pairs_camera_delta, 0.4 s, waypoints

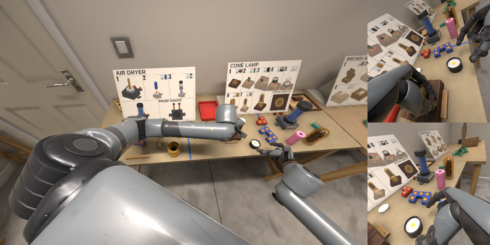R 394 123 581, -30 -7 95, 94 -20 28, 43, tips 17 6 123, 27 87 125, 6 44 75, -13 41 67. L 254 60 636, 3 67 74, -77 49 -42, 1, tips 16 -34 124, 25 -58 125, 6 -45 63, -14 -43 56. Base. Head 28 52. Camera 587, 0 -62 -79

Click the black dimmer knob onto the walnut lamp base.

R: position x=+0 y=+0 z=+0 grip=-1 thumb thumb_x=+0 thumb_y=+0 thumb_z=+0 index index_x=+0 index_y=+0 index_z=+0 middle middle_x=+0 middle_y=+0 middle_z=+0 ring ring_x=+0 ring_y=+0 ring_z=+0 | L: position x=+0 y=+3 z=+3 grip=-1 thumb thumb_x=+5 thumb_y=-28 thumb_z=-12 index index_x=-2 index_y=+27 index_z=-14 middle middle_x=+0 middle_y=+0 middle_z=+0 ring ring_x=+0 ring_y=+0 ring_z=+0 | base forward=+0 left=+0 turn_left=+0.0
